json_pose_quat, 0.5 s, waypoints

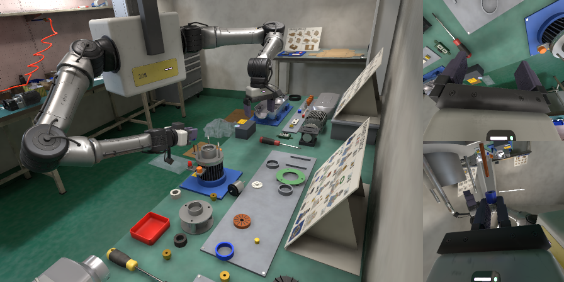R 273 -6 198, -9 96 -25, -100 -9 0, 16. L 402 250 233, 0 0 -100, -38 -92 0, 94. Base. Camera 1029 -589 637, -66 60 -45, 70 71 -8
{"right": {"position": [0.273, -0.006, 0.198], "rotation": [0.413, -0.585, 0.532, 0.452], "gripper": 0.016}, "left": {"position": [0.402, 0.250, 0.233], "rotation": [0.001, 0.981, -0.194, -0.001], "gripper": 0.094}, "base": [0.000, 0.000, 0.000]}

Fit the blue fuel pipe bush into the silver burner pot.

{"right": {"position": [0.272, -0.007, 0.191], "rotation": [0.413, -0.584, 0.532, 0.452], "gripper": 0.000}, "left": {"position": [0.401, 0.250, 0.233], "rotation": [0.001, 0.981, -0.194, -0.002]}}
